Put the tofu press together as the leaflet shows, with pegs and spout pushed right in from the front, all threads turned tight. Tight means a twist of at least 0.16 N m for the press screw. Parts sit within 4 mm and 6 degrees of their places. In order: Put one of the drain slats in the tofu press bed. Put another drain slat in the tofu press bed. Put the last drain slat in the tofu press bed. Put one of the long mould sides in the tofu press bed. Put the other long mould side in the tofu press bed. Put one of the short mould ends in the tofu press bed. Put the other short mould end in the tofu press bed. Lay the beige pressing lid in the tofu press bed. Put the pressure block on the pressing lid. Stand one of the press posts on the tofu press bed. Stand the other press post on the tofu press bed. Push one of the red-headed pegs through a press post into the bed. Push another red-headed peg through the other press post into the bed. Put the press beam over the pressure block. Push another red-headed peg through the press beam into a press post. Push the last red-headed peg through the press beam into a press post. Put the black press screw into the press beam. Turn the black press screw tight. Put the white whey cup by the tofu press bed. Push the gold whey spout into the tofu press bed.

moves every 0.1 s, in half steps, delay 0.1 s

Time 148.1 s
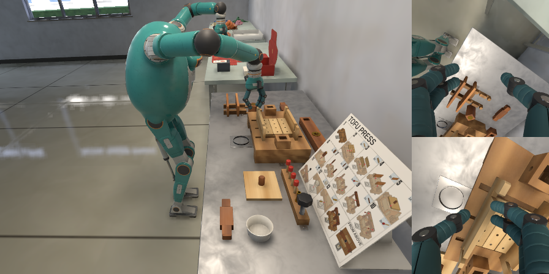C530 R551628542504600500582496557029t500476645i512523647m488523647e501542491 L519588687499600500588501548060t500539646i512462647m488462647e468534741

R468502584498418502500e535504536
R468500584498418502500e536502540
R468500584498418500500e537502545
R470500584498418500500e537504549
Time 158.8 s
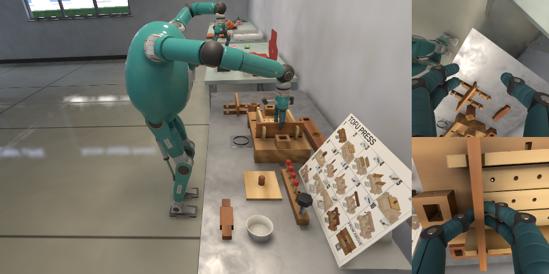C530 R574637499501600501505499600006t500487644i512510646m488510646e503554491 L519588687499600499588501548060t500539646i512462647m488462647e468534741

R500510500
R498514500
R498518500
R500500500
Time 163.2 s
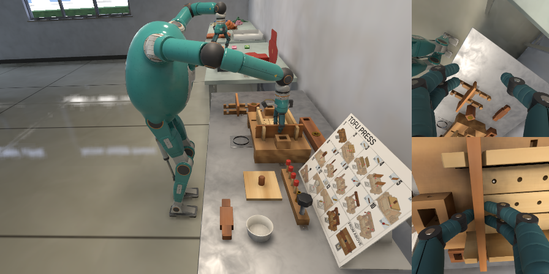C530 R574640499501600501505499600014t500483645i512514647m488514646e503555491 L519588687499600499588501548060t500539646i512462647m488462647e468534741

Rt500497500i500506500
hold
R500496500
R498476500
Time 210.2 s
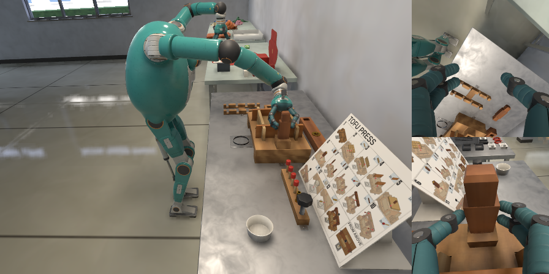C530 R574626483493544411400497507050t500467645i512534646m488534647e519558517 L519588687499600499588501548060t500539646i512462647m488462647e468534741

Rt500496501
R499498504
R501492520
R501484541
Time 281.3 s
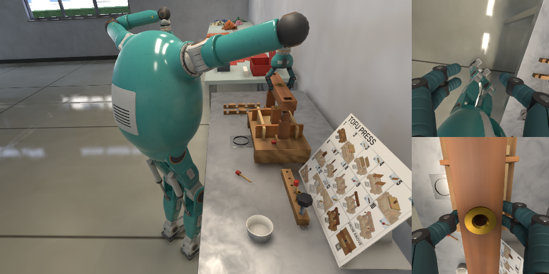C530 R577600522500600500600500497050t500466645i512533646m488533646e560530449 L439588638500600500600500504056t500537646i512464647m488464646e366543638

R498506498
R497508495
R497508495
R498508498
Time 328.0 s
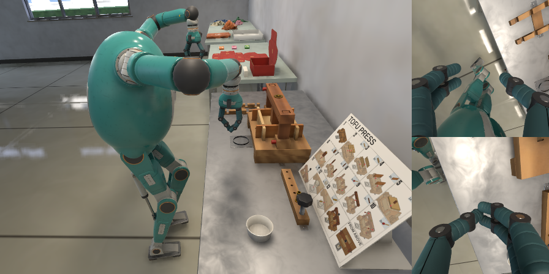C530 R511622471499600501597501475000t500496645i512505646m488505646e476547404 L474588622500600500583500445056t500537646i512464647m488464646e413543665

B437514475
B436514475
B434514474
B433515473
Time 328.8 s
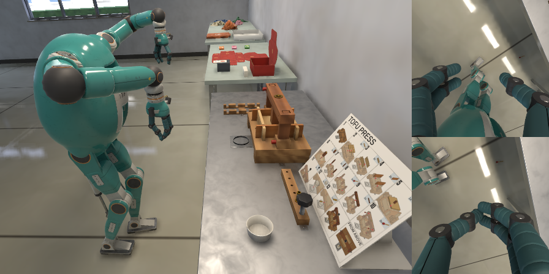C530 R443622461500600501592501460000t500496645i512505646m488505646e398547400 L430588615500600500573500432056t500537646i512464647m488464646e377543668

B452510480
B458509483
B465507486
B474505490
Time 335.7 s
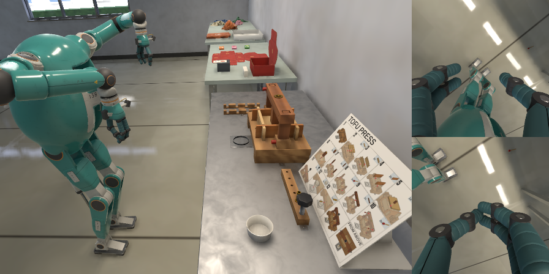C530 R411622460499600501588501453000t500496645i512505646m488505646e366547402 L409588615500600500568500427056t500537646i512464647m488464646e362543671

R498520500e509524495 L502520500e504508501
R498528500500500502500e509530493 L502526500500500502500e502508502
R502528500500500500500e509530493 L500526500e496500499
R500532500e509534493 L498532500500500500500e490494496
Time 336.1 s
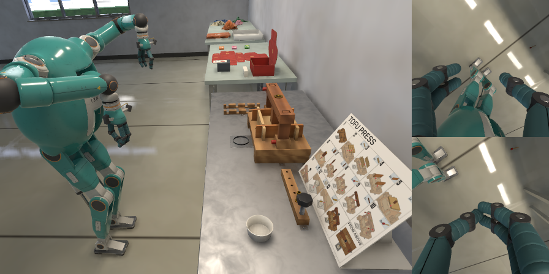C530 R411628460498600501588502453000t500496645i512505646m488505646e368553401 L410594615499600500568501427056t500537646i512464647m488464646e362545671

R498540500e510542491 L500542500e485486491
R500544500500500500500e509544493 L500542500e479472482
R500546500e509544495 L500544500500500500500e478464476
R500542500e507540495 L498542498e479468470
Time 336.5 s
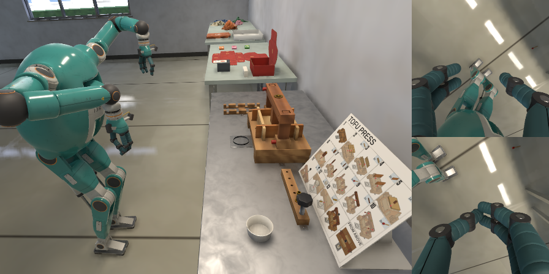C530 R411638460497600501588503453000t500496645i512505646m488505646e370563399 L410604615498600500568501427056t500537646i512464647m488464646e358540668

R500538500e505538497 L500538498500502500500e481478468
R500536500e503538496 L500534500e481492470
R500536500e503536496 L500534500e484506477
R500540500e502538498 L500540500e488520484
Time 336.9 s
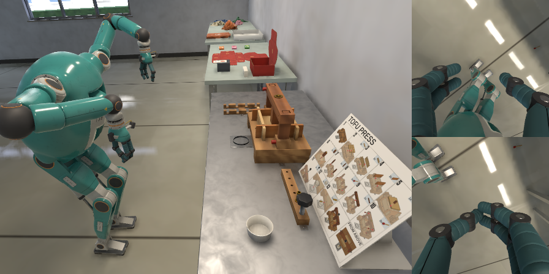C530 R410647460497600501588503453000t500496645i512505646m488505646e371572399 L410612615498600500568501426056t500537646i512464647m488464646e355539662

R500540500e502540498 L500542500e490526486
R500540500e500540498 L500540500500500498500e490528488
R500540500e502538498 L500540500e491530490
R500538500e502536498 L500538500e493532491
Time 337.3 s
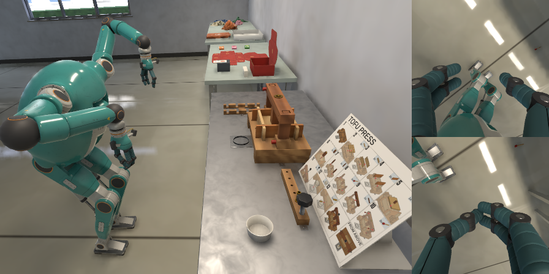C530 R410656460498600501588503453000t500496645i512505646m488505646e371581398 L410622615499600500568501427056t500537646i512464647m488464646e353545659

R502538500e500536498 L500540500e495534491
R500542500500500498500e502540498 L500542500e495536493
R500546500e502544498 L500544500e497536495
R500542500e502544498 L500542500e497534495
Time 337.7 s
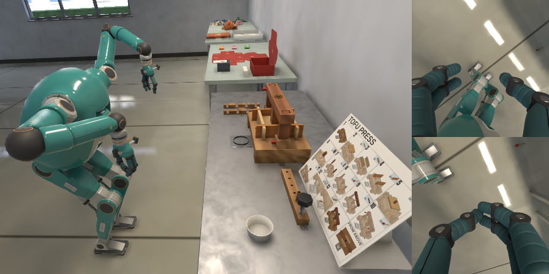C530 R411665460498600501588502453000t500496645i512505646m488505646e372589398 L410631615499600500568501427056t500537646i512464647m488464646e352553658

R502542500e502550498 L500542502e497534495
R500542500e503552496 L500540500e497534495
R500542500e503550496 L500540500e497534495
R500546500500500502500e504550499 L500542500e499534496
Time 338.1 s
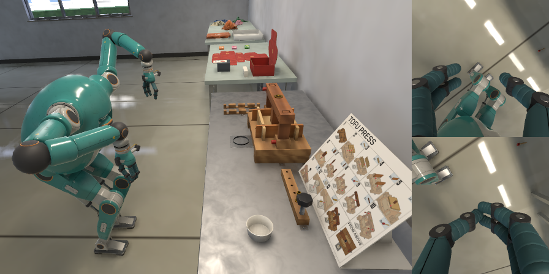C530 R411674460498600501588502453000t500496645i512505646m488505646e372600398 L410640615499600500568501427056t500537646i512464647m488464646e352560656

R498548500499500504500e508548499 L500542500e499536496
R498550500499500504500e510548500 L500542500e499536496
R498550500499500504500e510546500 L500540500e499536496
R498548500501500504500e510544500 L500540500e499536496
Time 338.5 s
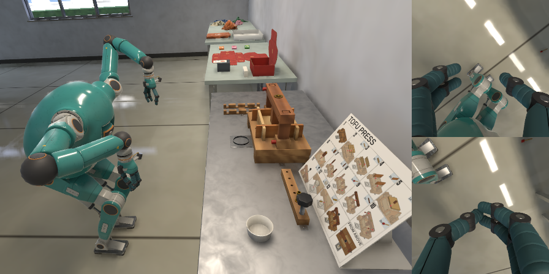C530 R410685460495600501588505453000t500496645i512505646m488505646e374611397 L409649615499600500568501427056t500537646i512464647m488464646e351568655

R500546500501500504500e508542499 L502538500e497536493
R500554500499500506500e512550500 L502548500e505538495
R500554500499500506500e514550500 L504550499500500502500e512540498
R500554500501500504500e512548500 L506550499499500504500e518540499
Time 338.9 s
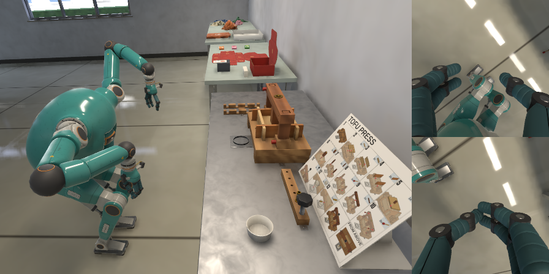C530 R410697460491600501588508453000t500496645i512505646m488505646e377621397 L410659615498600500568501427056t500537646i512464647m488464646e352576654

R500548500501500504500e510544500 L506548501501500504500e518540499
R500550500499500504500e512546500 L506550501501500506500e520542499
R500556500499500506500e514550500 L508554499499500506500e524544500
R500556500501500506500e514550500 L508554499499500506500e522544500
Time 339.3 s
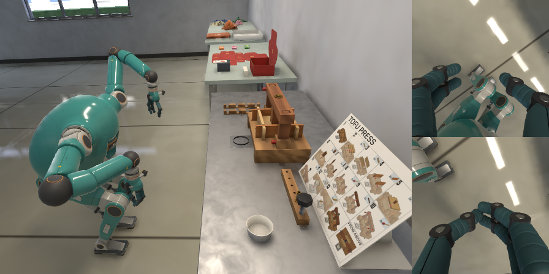C530 R410708460488599501587512453000t500496645i512505646m488505646e379632397 L411670615494600500568504427056t500537646i512464647m488464646e357586654

R502554500501500504500e512550500 L506556499501500504500e522546500
R500554500499500504500e512550500 L506554499501500504500e520546499
R500556500499500506500e514552500 L508554499499500506500e522546500
R502558500501500506500e514552500 L508556499499500506500e524546500
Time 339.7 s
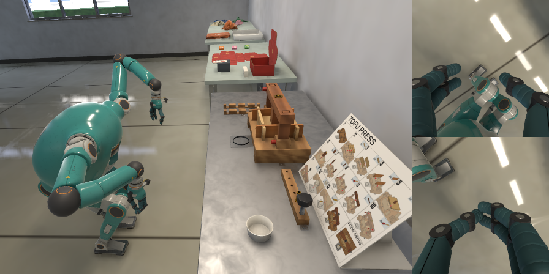C530 R410721460484599501587515453000t500496645i512505646m488505646e382643397 L413682615490600500568507427056t500537646i512464647m488464646e362596654

R502556500501500504500e514550500 L508556499501500504500e522544500
R502552500499500504500e512548500 L508552501501500504500e521544497
R502544498499500504500e512540500 L506544501499500504500e513542496
R500536498499500504500e510530500 L506538499499500504500e507540495
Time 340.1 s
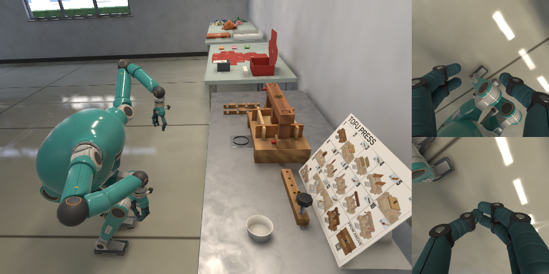C530 R410732460480598502586518453000t500496645i512505646m488505646e385653397 L414694615487599500567509427056t500537646i512464647m488464646e366606654

R500528500e508524499 L504528499e507532497
R500520500e506518501 L504518501e506518499
R500512500e504512501 L500512500e506508501
R500506500502500502500 Le504504499
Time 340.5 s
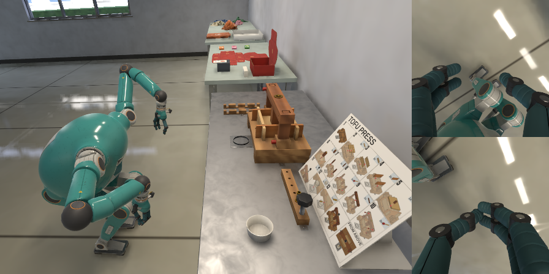C530 R410736460479598501586519453000t500496645i512505646m488505646e386657397 L415698615486599500567510427056t500537646i512464647m488464646e367610653

hold
hold
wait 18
R500502500 L502502500
R500512500e500522498 L502512500500500502500e504512501
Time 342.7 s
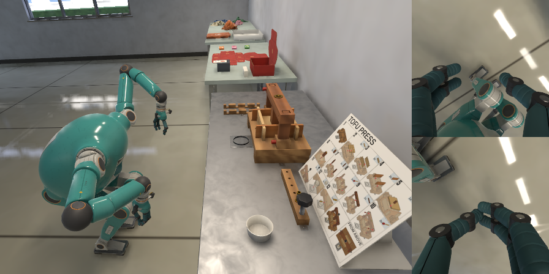C530 R410737460478598502586520453000t500496645i512505646m488505646e386657397 L415699615486599500567510427056t500537646i512464647m488464646e367610653

R502528500500498500500e499560496 L502528500e502514486
R502542500e485648491 L504540501e506518479
R505548497e467718503 L508546501502500502500e516528488
R505548495500502502500e476674510 L508548499e521536497
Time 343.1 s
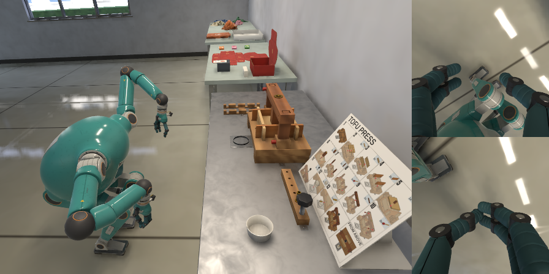C530 R411744460478598502586521454000t500496645i512505646m488505646e382687396 L416706615484599500567511427056t500537646i512464647m488464646e370615651

R504540499e499584508 L508542499500500502500e514536500
R504526501e510536502 L504528501e502532498
R502512500e508516499 Le494520497
hold
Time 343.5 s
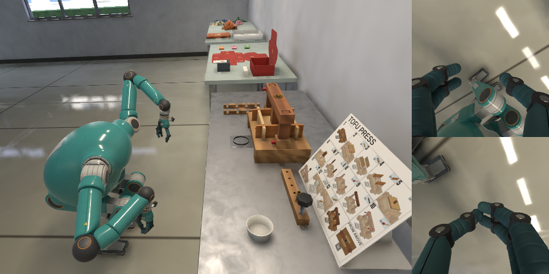C530 R411751460477597502586521453000t500496645i512505646m488505646e383699397 L417713615483599500567512427056t500537646i512464647m488464646e371622650

L500500500
hold
hold
hold
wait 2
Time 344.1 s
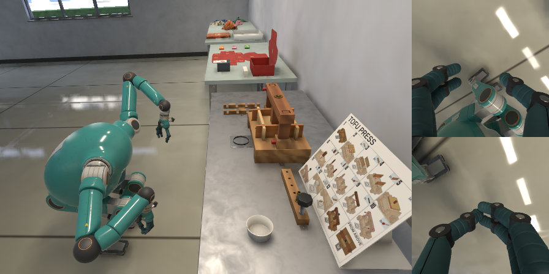C530 R411751460477597502586521453000t500496645i512505646m488505646e383699397 L417713615483599500567512427056t500537646i512464647m488464646e371622650

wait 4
B502500500
B510500500
B524500500
B539500500
B550499499
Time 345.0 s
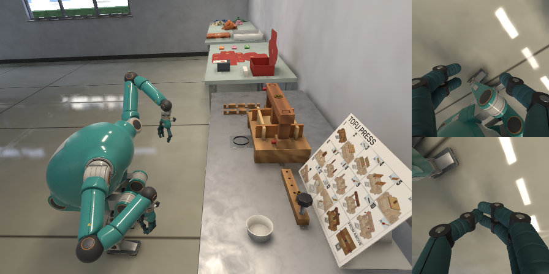C530 R418751460477597502586521453000t500496645i512505646m488505646e392699397 L424713614483599500567512427056t500537646i512464647m488464646e380622650

B555499499
B555499499
B550500499
B540500500
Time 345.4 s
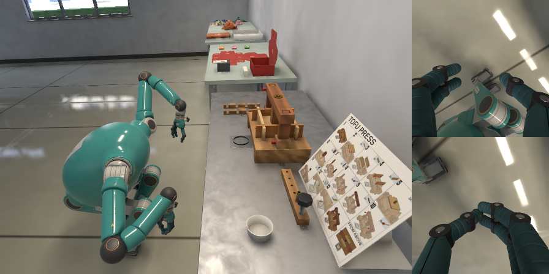C530 R442751458477597502586521453000t500496645i512505646m488505646e415699395 L448713613483599501567512427056t500537646i512464647m488464646e405622649

B527500500
B511500500
hold
hold
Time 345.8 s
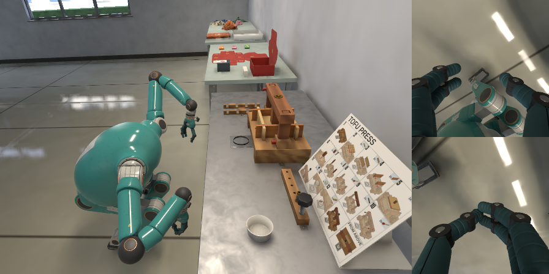C530 R452751458477597502586521453000t500496645i512505646m488505646e423699395 L458713613483599501567512427056t500537646i512464647m488464646e412622648

hold
hold
hold
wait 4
R510518504500498498500e508498501
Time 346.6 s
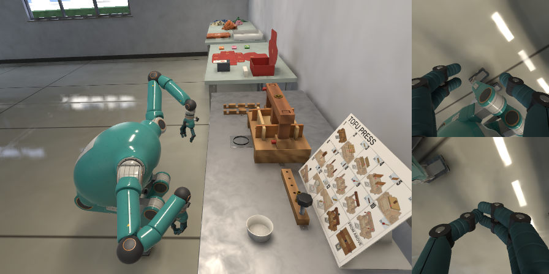C530 R451751458477597502586521453000t500496645i512505646m488505646e422699395 L458713613483599501567512427056t500537646i512464647m488464646e411622648

R519540507e516500503
R531562511501498496500e518528511
R538580512501496492500
R540588515501494492500
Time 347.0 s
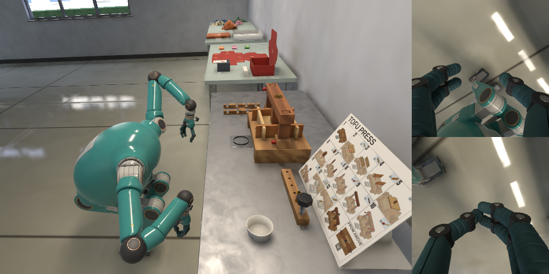C530 R456762459479598502587519455000t500496645i512505646m488505646e426705398 L458713613483599501567512427056t500537646i512464647m488464646e412622648

R542588515501494492500
R544586515501496492500
R544586515501496492500
R548586518501496492500
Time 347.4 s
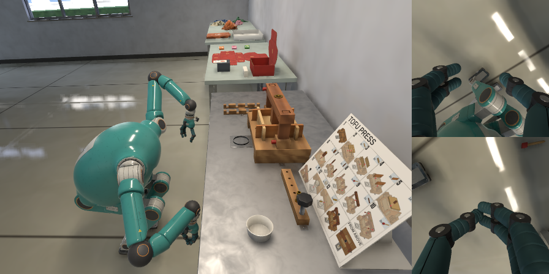C530 R465782463484599502590515459000t500496645i512505646m488505646e428719405 L458713613483599501567512427056t500537646i512464647m488464646e411622648

R550584516501496494500
R552582517501498494500e513556545
R554582519501498494500e514554549
R554580519501498494500t500497500i500503500m500503500
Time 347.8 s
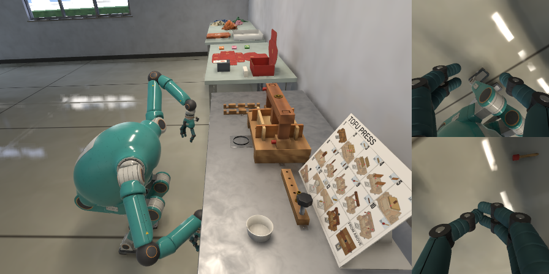C530 R476800467487599502591513461000t500496645i512505646m488505646e432731415 L458713613483599501567512427056t500537646i512464647m488464646e411622648

R558578520501498494500t500488501i500511501m500511501
R560576520501498496500t500485500i500516500m500516500
R559576522501498496500t500485500i500514500m500514500
R558576520501498496500t500491500
